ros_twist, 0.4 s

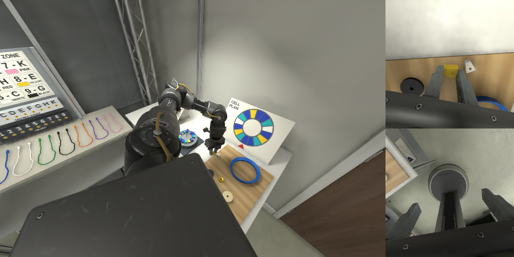R 304 -88 332, 0 0 -100, 0 -100 0, 110. L 403 500 72, 1 0 -100, 100 3 1, 24. Base. Head 67 41. Camera 84 78 720, 29 69 -66, 92 -39 0

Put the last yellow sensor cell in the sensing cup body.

right_twist: {linear: {x: 0.000, y: 0.000, z: 0.000}, angular: {x: 0.00, y: 0.00, z: 0.00}}
right_gripper: {position: 0.110}
left_twist: {linear: {x: -0.055, y: 0.228, z: 0.071}, angular: {x: 0.09, y: -0.16, z: 0.65}}
left_gripper: {position: 0.017}
cmd_vel: {linear: {x: 0.000, y: 0.000}, angular: {z: 0.000}}
head: {pan: 0.00, tilt: 0.00}
